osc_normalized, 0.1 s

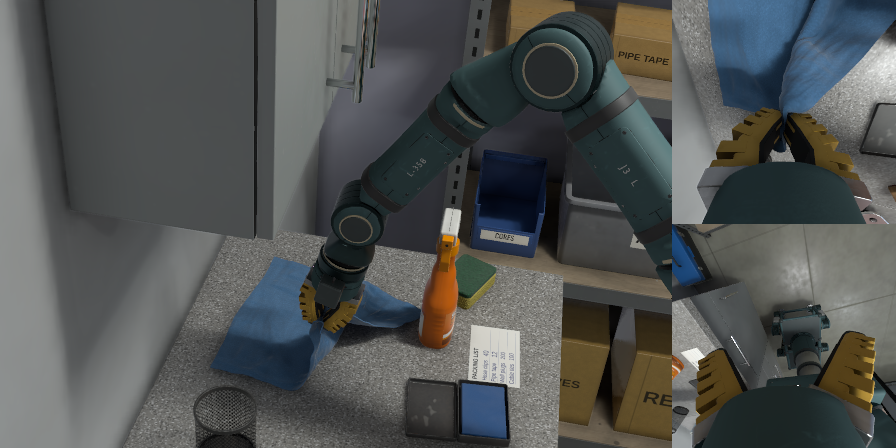R 459 75 248, 0 0 -100, 0 -100 0, 87. L 145 694 104, 0 22 -97, 1 -97 -22, 1. Camera -905 384 1058, 78 22 -59, 31 -95 5

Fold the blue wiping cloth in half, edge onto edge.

[0.000, 0.000, 0.000, 0.000, 0.000, 0.000, -1.00, -0.016, 0.111, -0.023, 0.051, -0.002, 0.000, 0.98]
